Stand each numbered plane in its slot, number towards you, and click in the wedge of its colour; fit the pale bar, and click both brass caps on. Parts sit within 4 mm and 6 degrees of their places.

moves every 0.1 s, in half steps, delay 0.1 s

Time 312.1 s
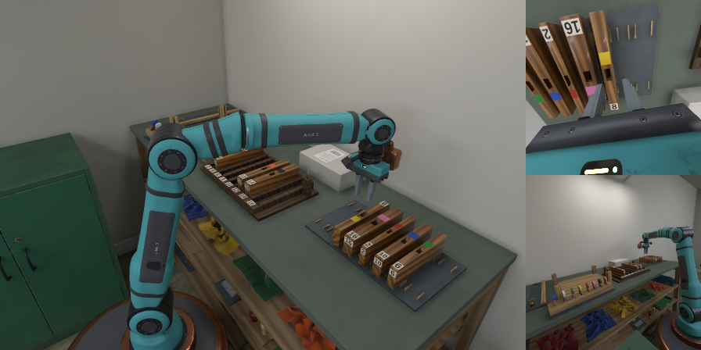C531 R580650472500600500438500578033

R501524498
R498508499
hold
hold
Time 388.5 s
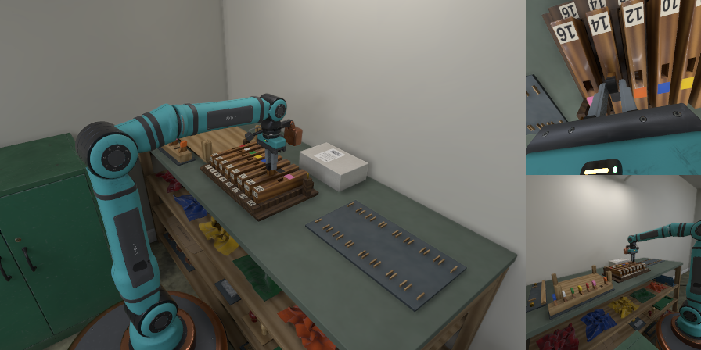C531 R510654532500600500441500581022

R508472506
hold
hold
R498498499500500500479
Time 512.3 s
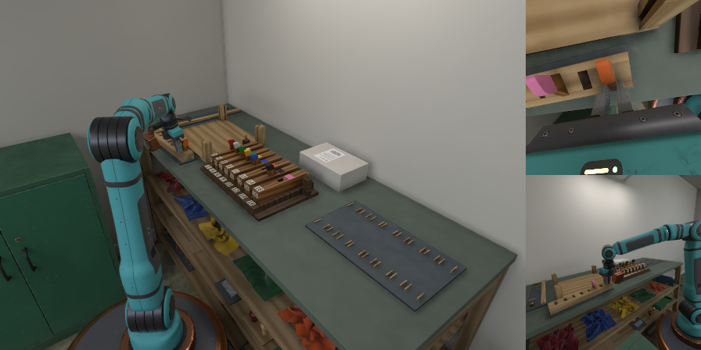C531 R407672599513599511562500422013

R502528501506500492500
R502528501506500492500
R502528501507500490500
R502528501507500490500
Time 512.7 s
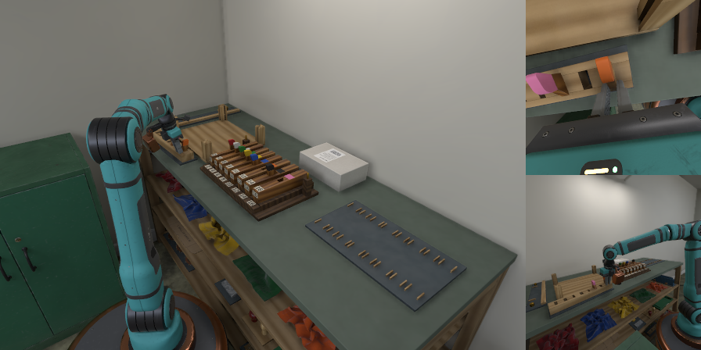C531 R407672599517597514562500422013

R504528502508500491500
R504528502506500492500
R504526502506500492500
R504526502506500492500
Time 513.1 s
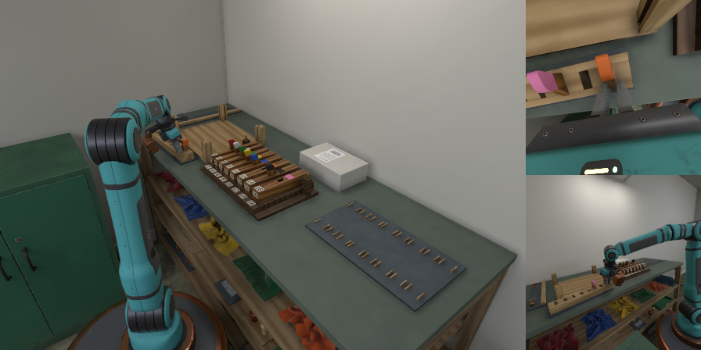C531 R407672599521596517562500422013

R503526503506500492500
R503526503506500492500
R503526503507500490500
R504526502508500491500
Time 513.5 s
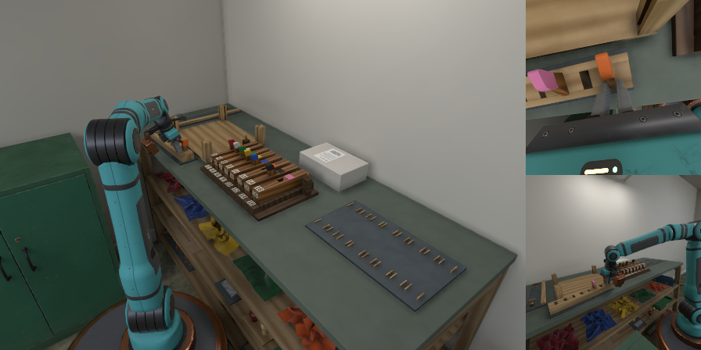C531 R407672599525595520562500422013

R504526502508500491500
R503526503506500492500
R503526503506500492500
R503526503505500493500
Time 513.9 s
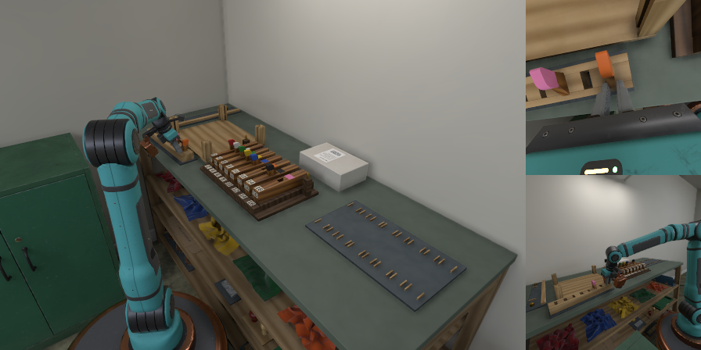C531 R407671599529593523562500422013

R503526503505500493500
hold
hold
hold
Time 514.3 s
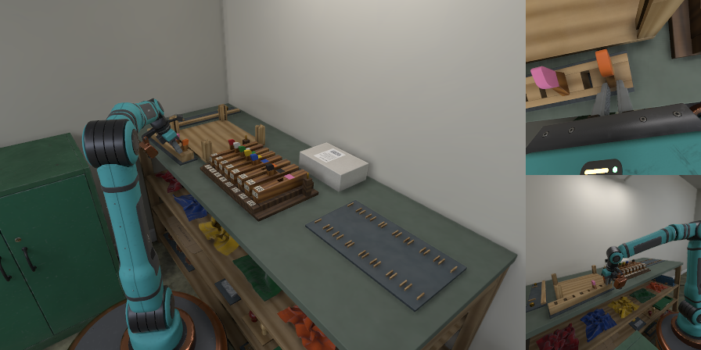C531 R407671599532591525562500422013

R504512502491500511510
R500500500481500524507
R502498501472500534500
R499496502472500536500
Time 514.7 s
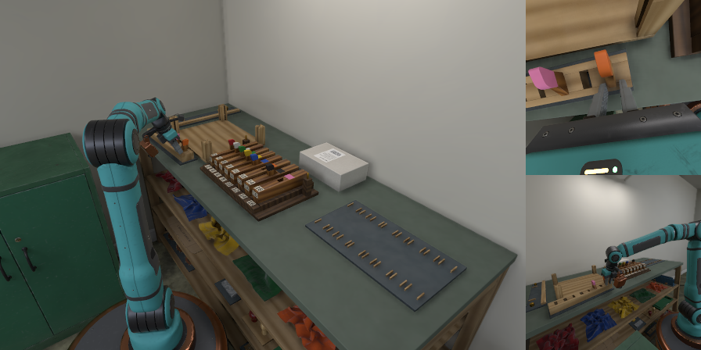C531 R407671599527594521562500422023

R501496498472500536500
R500496496474500535500
R499498497484500523500
R499498497
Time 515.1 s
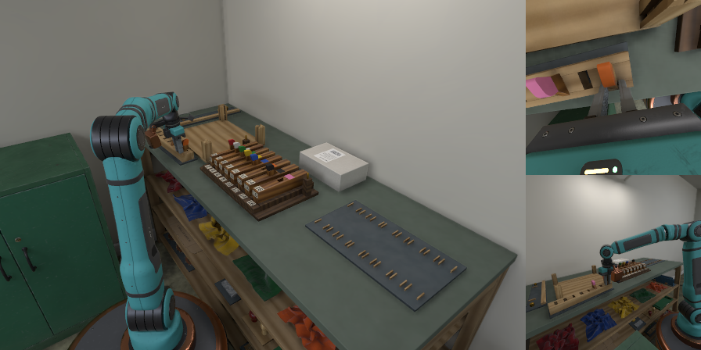C531 R408671599506600504562500422020

hold
hold
hold
hold
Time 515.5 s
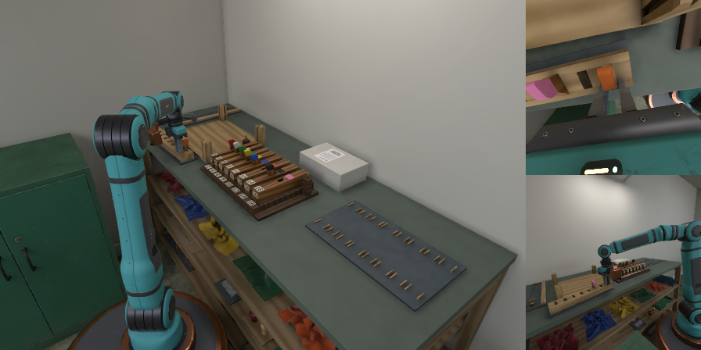C531 R407671599501600501562500422020

R501518498
R501534498
R501532498501500498500
R501532498502500496480
R501530498502500494500
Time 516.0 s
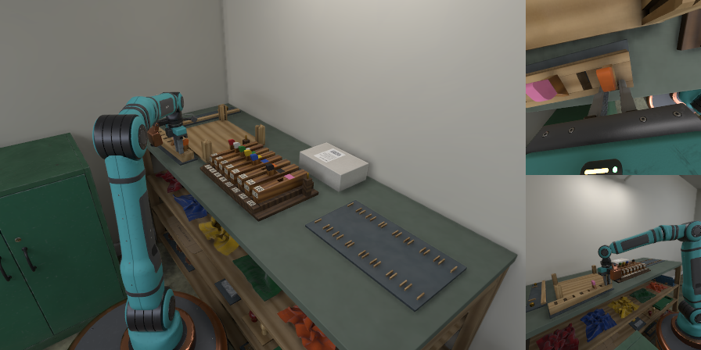C531 R407672599501600501562500422020

R500530500505500493500
R500530500506502492500
R500530500506502492500
R500530500506500492500
